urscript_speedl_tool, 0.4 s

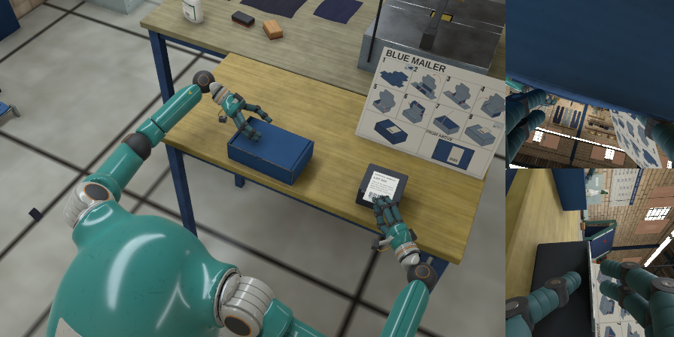R 341 1103 789, -31 -1 95, 2 -100 0, 18, tips 0 -18 144, 12 18 146, -12 17 146. L 16 1094 1091, 78 45 -43, 37 22 90, 90, tips 0 55 145, 12 -51 148, -12 -53 147. Base. Camera 1976, -1 77 64, 100 1 0

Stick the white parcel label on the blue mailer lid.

speedl(in_tool([0.000, -0.001, 0.004, 0.00, 0.00, 0.00]), a=5) # right
rq_move(215) # right
set_thumb([0.000, 0.001, 0.002]) # right
set_index([0.000, -0.005, 0.001]) # right
set_middle([0.000, -0.003, 0.001]) # right
speedl(in_tool([-0.001, 0.000, 0.000, 0.00, 0.00, 0.00]), a=5) # left
rq_move(69) # left
set_thumb([0.000, 0.000, 0.000]) # left
set_index([0.000, -0.006, -0.002]) # left
set_middle([0.000, 0.000, 0.000]) # left
set_base([0.000, 0.000, 0.000])
